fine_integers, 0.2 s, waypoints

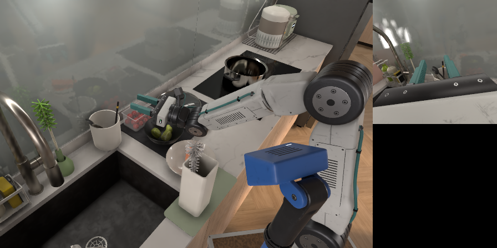R 680 479 268, 43 90 9, 90 -43 2, 44. Camera -54 471 808, 74 -17 -65, -16 -98 8
68015,47930,26782,-14388,-9319,-15999,4421

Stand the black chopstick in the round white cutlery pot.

done
